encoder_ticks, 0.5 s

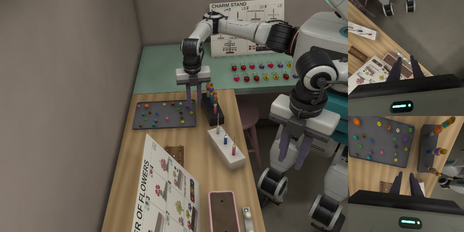R joints 121 95 -113 119 -88 98 -19, 325 -444 129, 0 1 -100, -69 73 1, 26. L joints 112 4 -89 57 107 -105 55, 520 20 298, 0 0 -100, 0 100 0, 30. Torso joints 333. Base. Camera 1020 138 864, -53 -54 -66, -66 75 -9
3423,3130,759,3403,1044,3158,1836,26,3325,2097,1040,2691,3268,858,2671,30,333,0,0,2048

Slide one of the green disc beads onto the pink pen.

3409,3258,703,3274,940,3106,1628,26,3324,2097,1039,2693,3267,859,2672,30,335,0,0,2048
